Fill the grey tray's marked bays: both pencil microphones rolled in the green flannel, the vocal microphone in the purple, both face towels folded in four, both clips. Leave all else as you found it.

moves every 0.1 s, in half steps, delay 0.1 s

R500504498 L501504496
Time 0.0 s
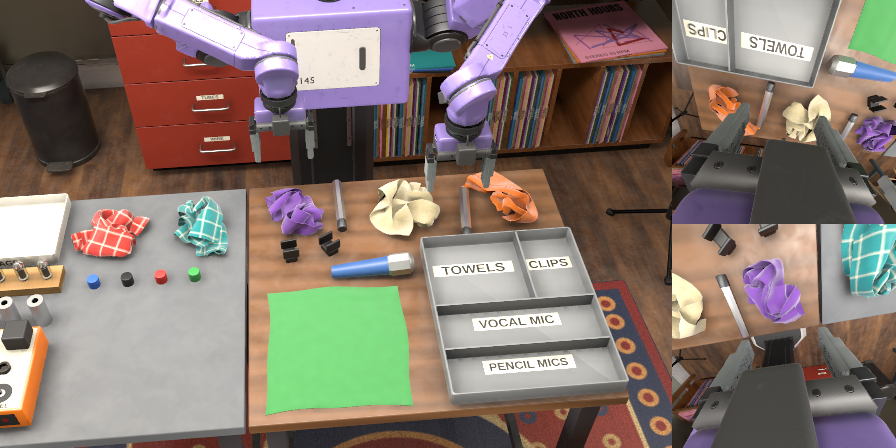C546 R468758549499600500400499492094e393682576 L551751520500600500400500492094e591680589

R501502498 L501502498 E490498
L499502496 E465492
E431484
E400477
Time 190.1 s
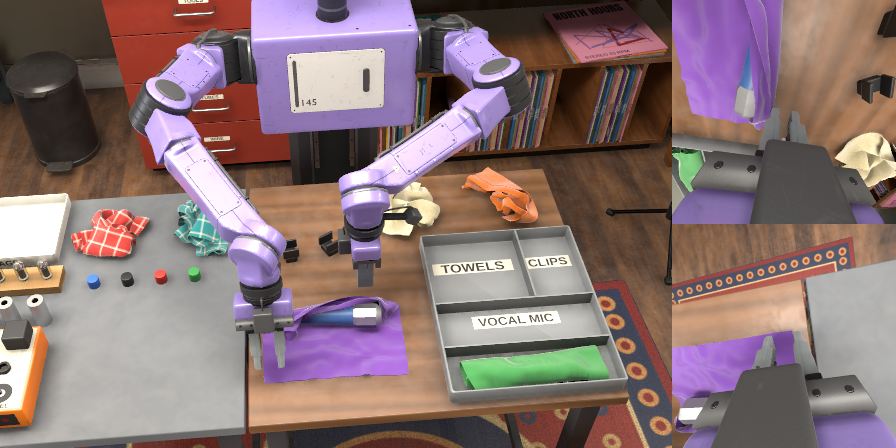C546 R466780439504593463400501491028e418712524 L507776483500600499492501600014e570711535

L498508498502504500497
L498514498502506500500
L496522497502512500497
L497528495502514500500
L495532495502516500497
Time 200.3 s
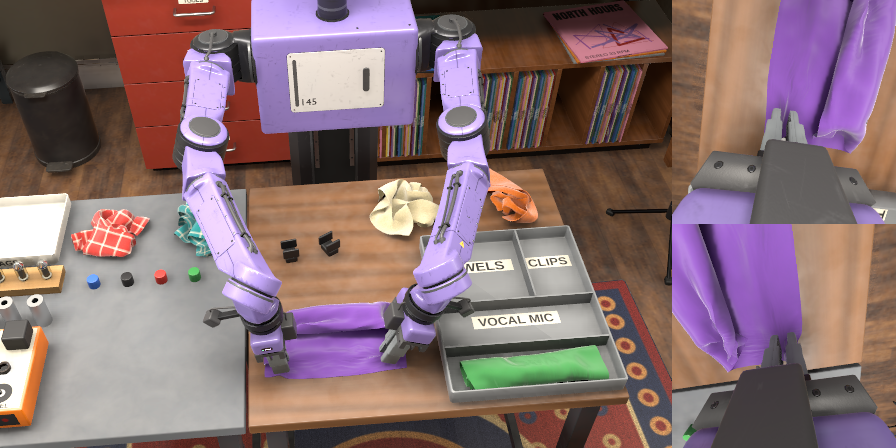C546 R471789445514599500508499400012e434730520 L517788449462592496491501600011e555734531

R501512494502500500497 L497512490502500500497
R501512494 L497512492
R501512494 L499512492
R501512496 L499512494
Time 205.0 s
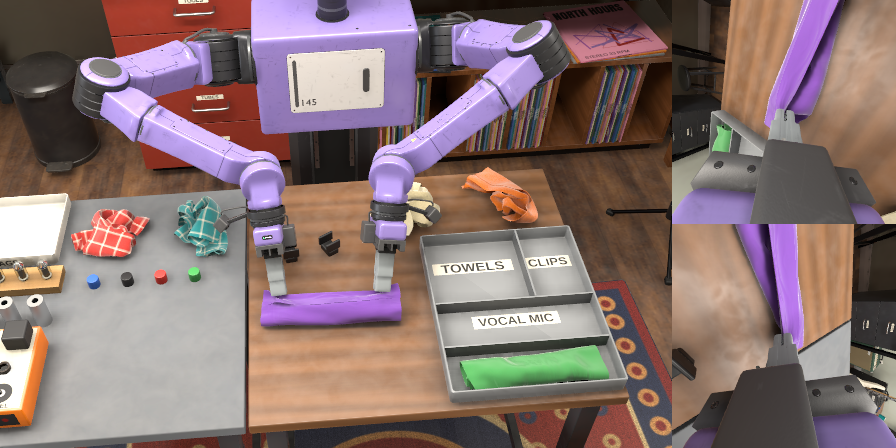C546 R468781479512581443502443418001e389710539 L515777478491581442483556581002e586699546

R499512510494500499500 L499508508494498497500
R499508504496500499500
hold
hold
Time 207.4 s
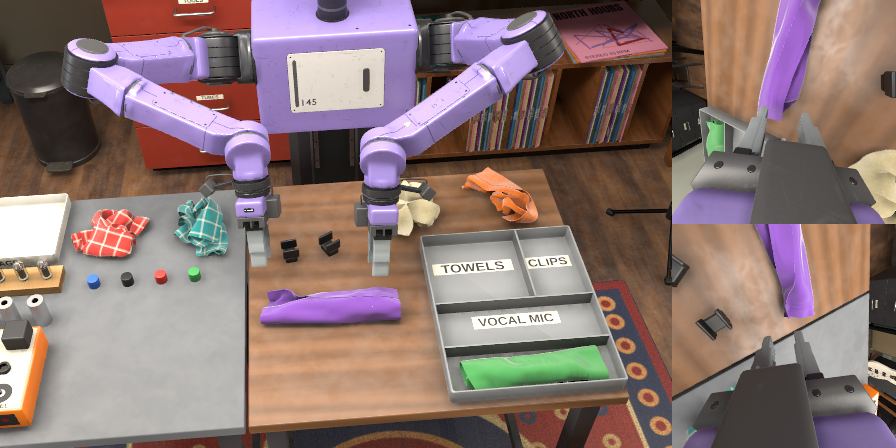C546 R459770491506591460491460409030e382704548 L513770485497593463489537592045e582695546

R458472529531528498500 L469496488533502496500
R463476531525532497503 L470502482529502498506
R465478534523536497500 L467506477524500499500
R469480536521536497500 L465508473522500499505
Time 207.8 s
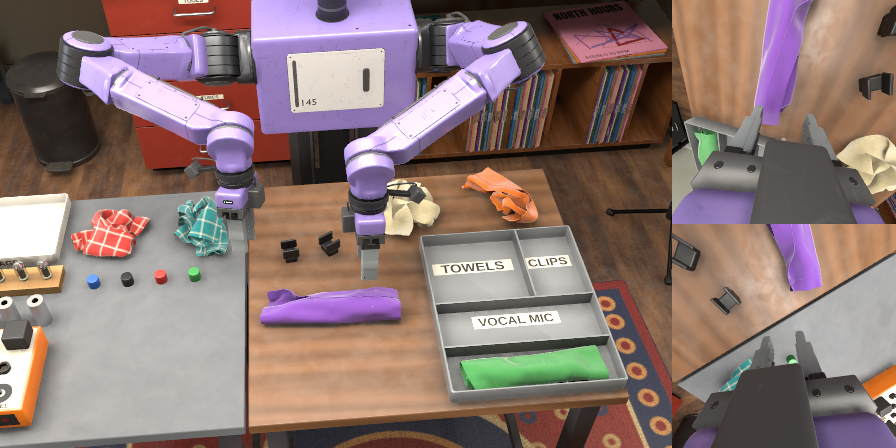C546 R451765497502597477476478405033e380703552 L508769484499598483491517598058e573698541

R471484534519534496500 L466508471520500499500
R476486531517532496500 L470508472518500498500
R481490524515526496500 L475506474514500500500
R488494516510518497500 L483506479510500499500
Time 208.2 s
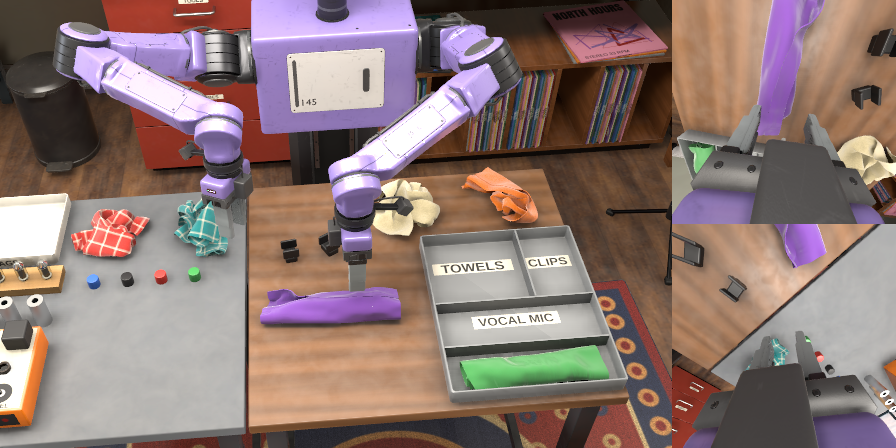C546 R446762502500599486459487410033e378701556 L503769481499600494491506599063e563703537

R493498509506510499500
L495504491502500500503
hold
hold
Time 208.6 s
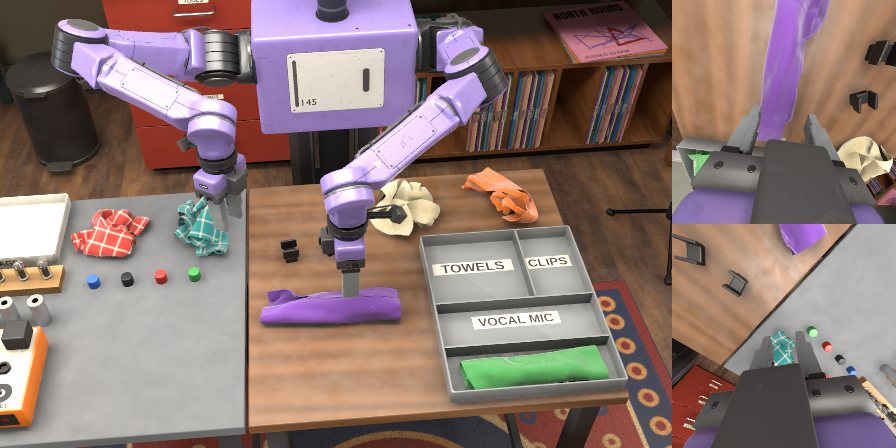C546 R444760506501600491450493414033e377701558 L500770478500600500491500600066e558705535

hold
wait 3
L497504495500504500494
L491504493500510502500
L481506489497516504494e506502499
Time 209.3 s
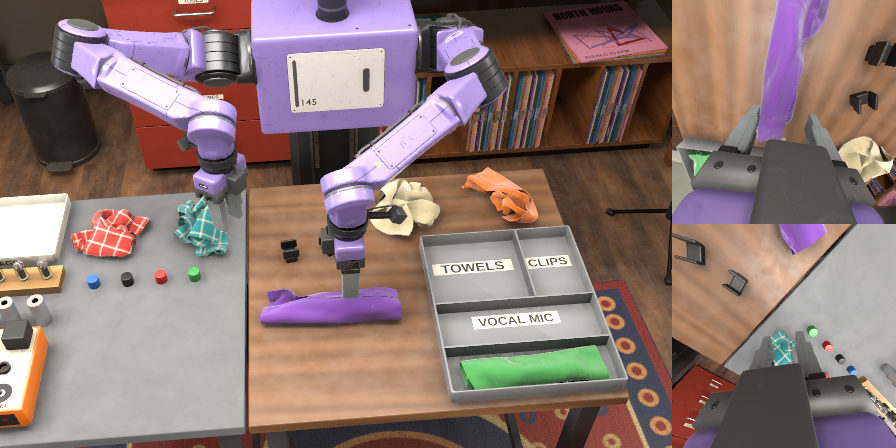C546 R444760506501600491450493414033e377701558 L500770478500600500491500600060e558705535

L472506486497524508500e504506499
L462508483497530510494
L456510482496536512500
L452510481496540512494
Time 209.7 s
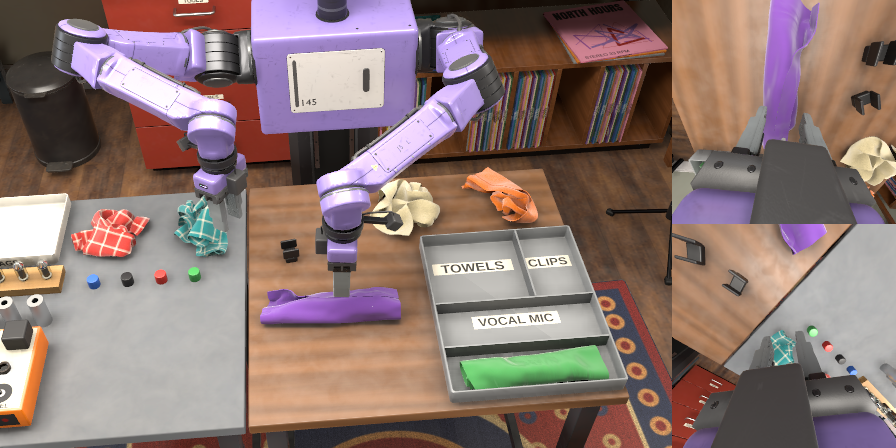C546 R444760506501600491450493414033e377701558 L496770476496600499504501600048e556708534

L450510481496540514500
L450512481494540511494
L450514483494538511500
L452514483494536511494
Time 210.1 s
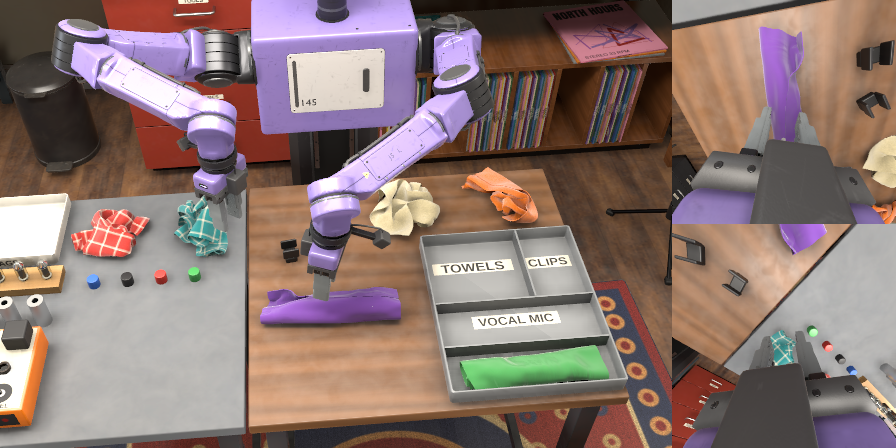C546 R444760506501600491450493414033e377701558 L488772474489599498527505596036e552713533

L452516485494536511500
L452520485493534509494
L452524485493532507500
L459530488495524505494
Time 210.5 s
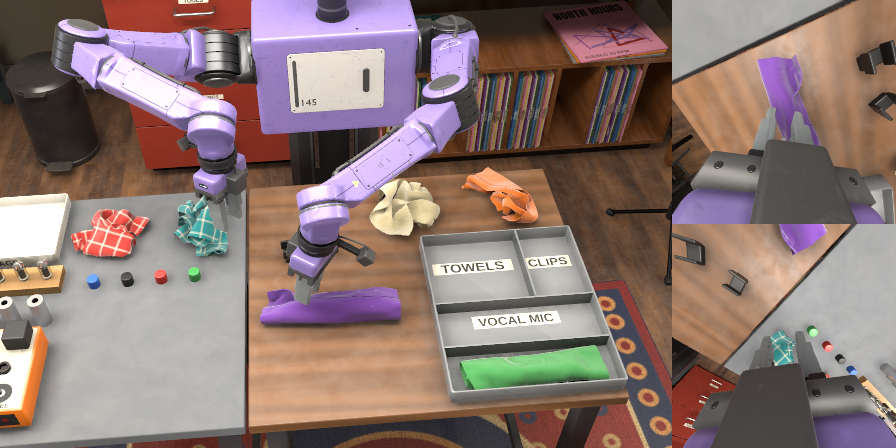C546 R444760506501600491450493414033e377701558 L480774472482598498546510588024e547718532

L471534490495516503500
L487534492497510504494e511510495
L499530496
L514518500500502502496
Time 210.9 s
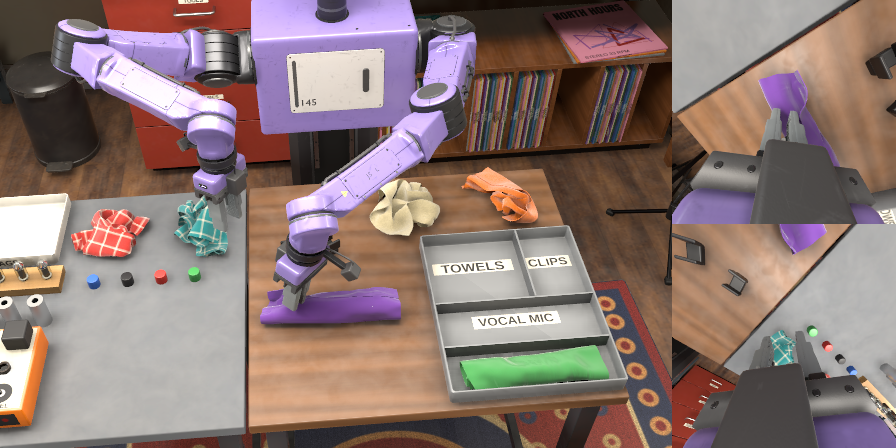C546 R444760506501600491450493414033e377701558 L475778472480598498556513582012e542722532

L526506502500500500500
L538498503500498500497
L542496504
L538496503
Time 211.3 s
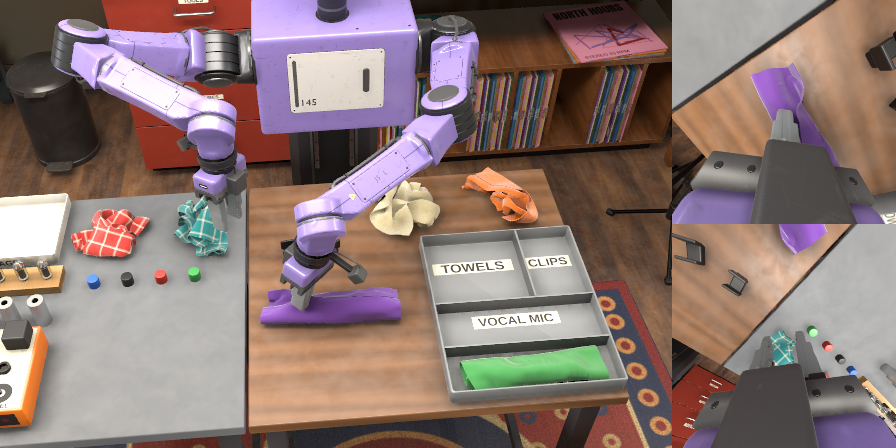C546 R444760506501600491450493414033e377701558 L478780472479598498557514581000e548722531

L530496502
L518498498
hold
hold
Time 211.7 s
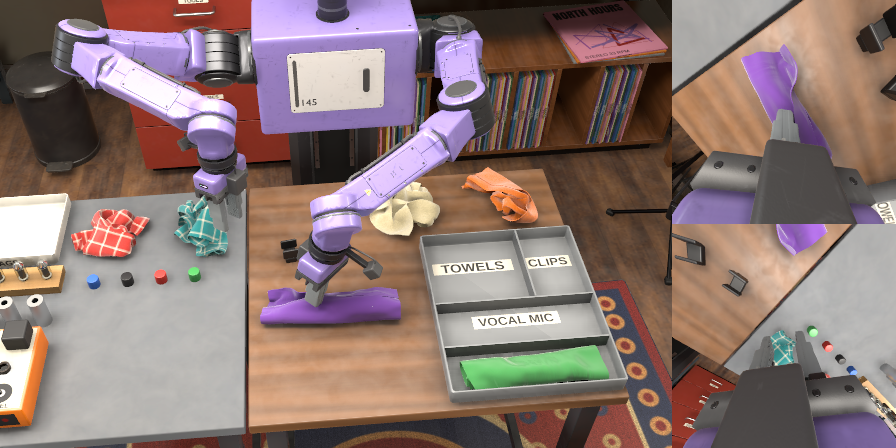C546 R444760506501600491450493414033e377701558 L484779473479598497556514582000e555720531

hold
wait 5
L502504498
L507504505
L515504510502500498500
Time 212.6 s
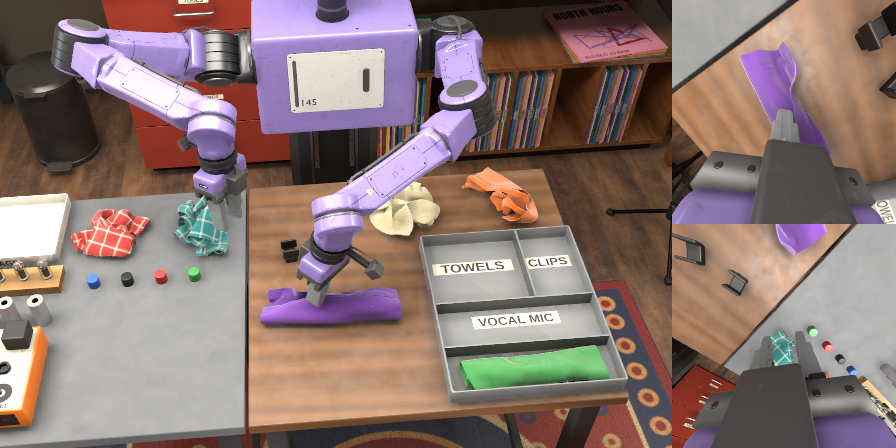C546 R444760506501600491450493414033e377701558 L484779474479598498556514582000e555720531

L522504515
L524504517
L526504516e550484507
L526502514
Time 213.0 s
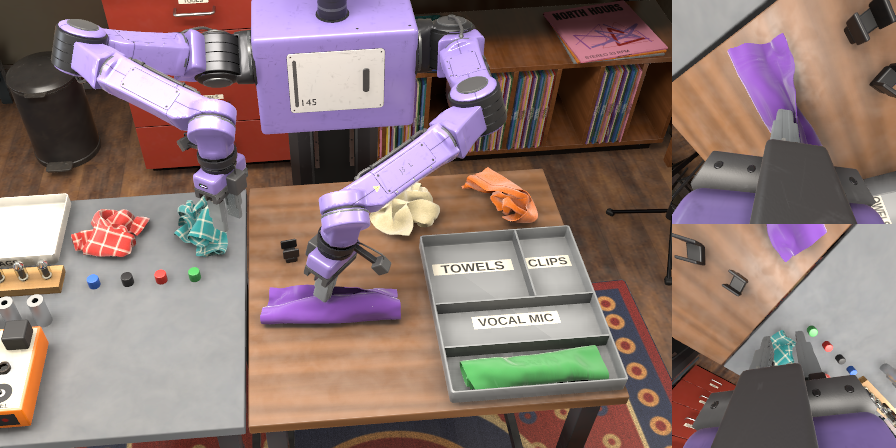C546 R444760506501600491450493414033e377701558 L488779477480598498556513582000e560718532

L529502512500502500500
L531500510
L533500511
L533500509
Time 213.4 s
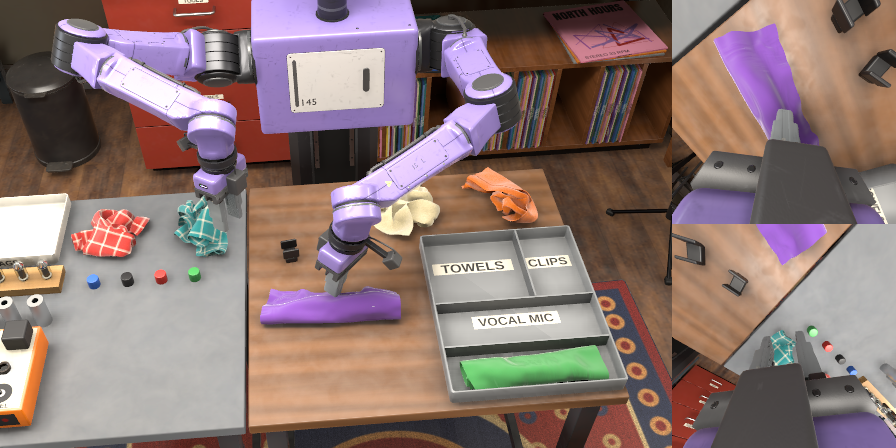C546 R444760506501600491450493414033e377701558 L492779479479598498557513581000e566717533

L534502505
L534502503
L534502503
L536500501
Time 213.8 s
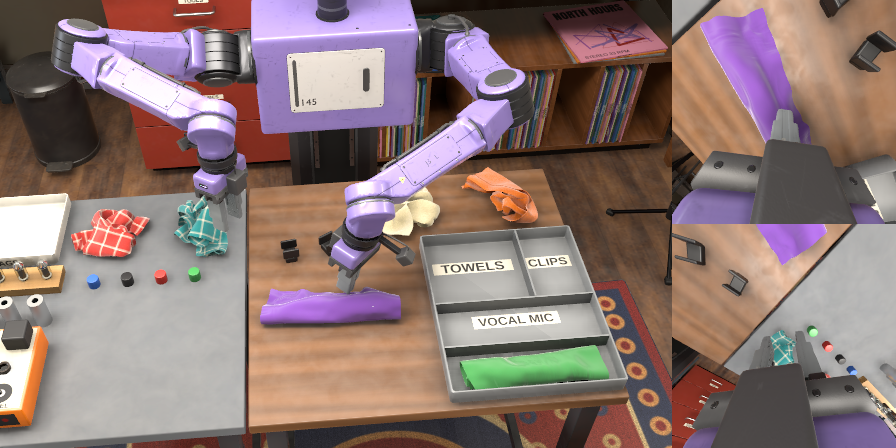C546 R444760506501600491450493414033e377701558 L499779481480598498557513581000e572716534

L536500501
L536500501e540492516
L534500501
L530502502
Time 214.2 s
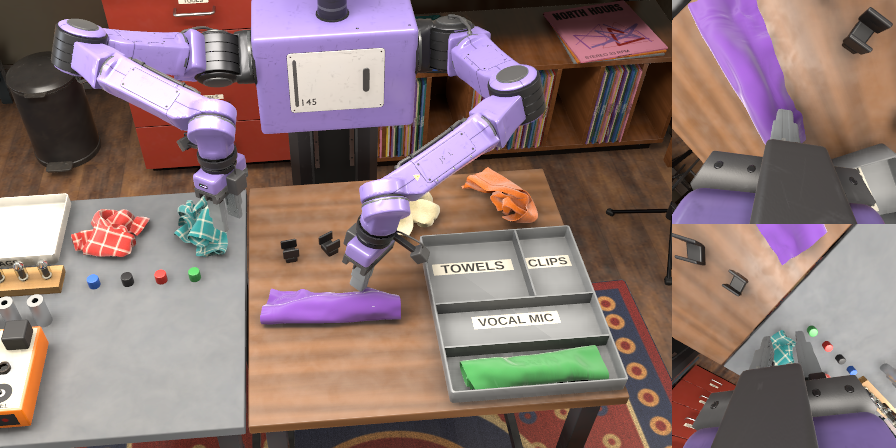C546 R444760506501600491450493414033e377701558 L504778482480598498557513581000e577715536

L528502504
L525506509502494498500
L520508517505488497500
L515510520505478495500
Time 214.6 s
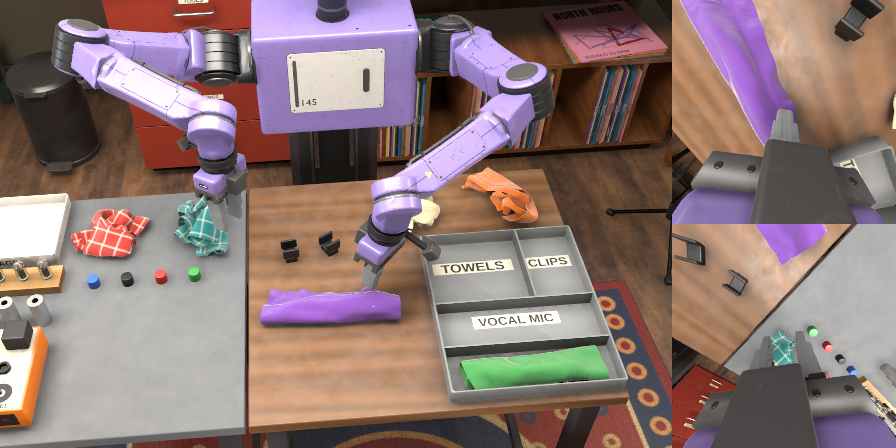C546 R444760506501600491450493414033e377701558 L510779483480598498555513582000e582715538

L511510524505474493507
L504504519505472493500
L498496512505474493510
L491486507505474491500
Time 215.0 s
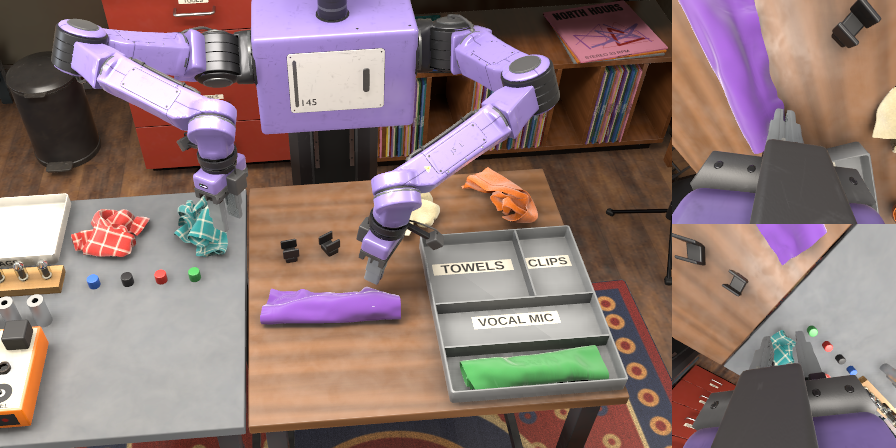C546 R444760506501600491450493414033e377701558 L511779487484599498543509590010e583712539

L488478502505474491507e483466504
L484474500505476491500
L484474500505478493503
L486478500503484494500
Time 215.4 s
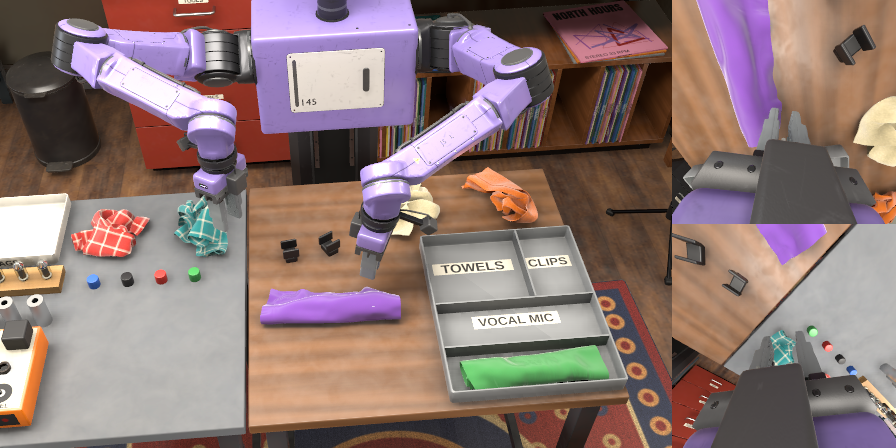C546 R444760506501600491450493414033e377701558 L510776488489599499531505595017e580708539

L490484499503488496500
hold
hold
hold
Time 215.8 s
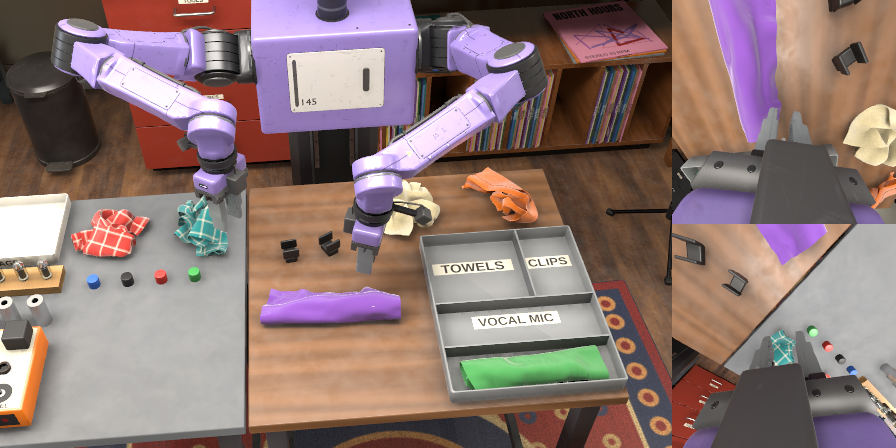C546 R444760506501600491450493414033e377701558 L508772489491600500523502597020e577705539

hold
L497502494500496498504
L494504487500492498515
L487504478501488496500
L482506469501484494512
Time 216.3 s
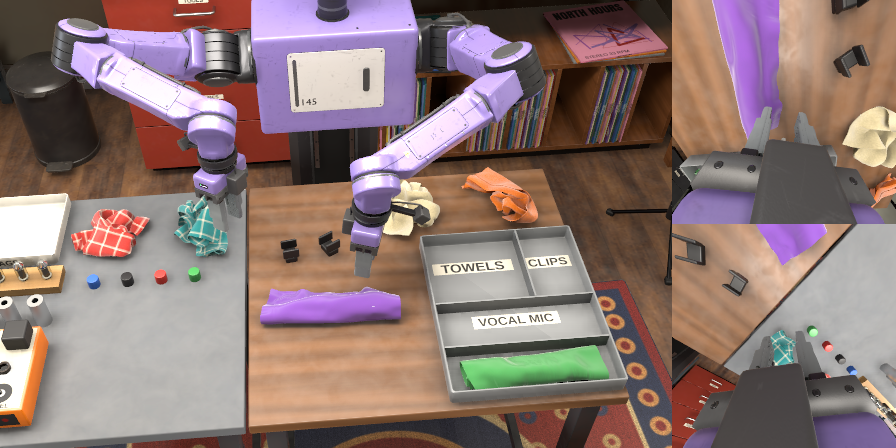C546 R444760506501600491450493414033e377701558 L507772488492600499521502598035e575705539

L477506463501480492500
L475506458501476492509
L474506456501474492500
L475508458501476492504
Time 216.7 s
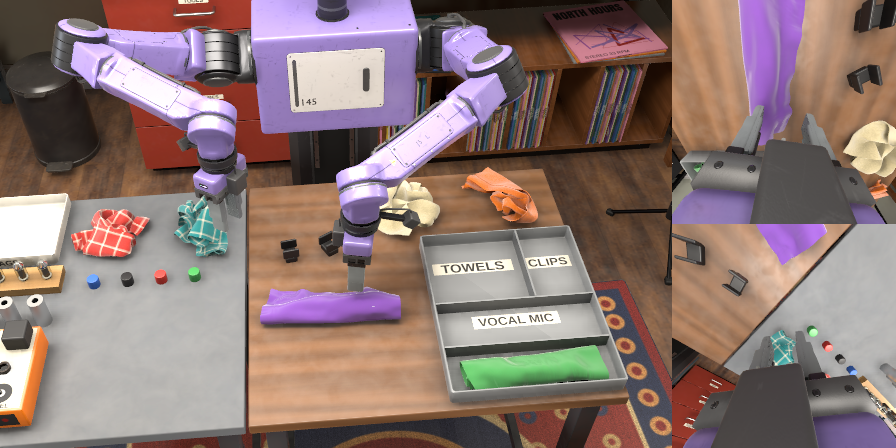C546 R444760506501600491450493414033e377701558 L504773483496600500511501599056e567705536

L475512460501480494500
L477516465501484496500
L478528467500486498500
L484536472500488500500
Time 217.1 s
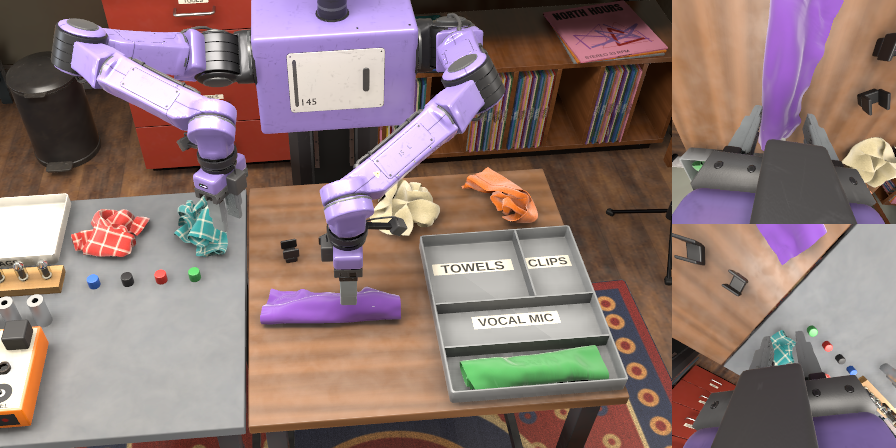C546 R444760506501600491450493414033e377701558 L499774476500600500497500600060e557708534

L489544480e495516495
L493546489
L497546494
L499544496
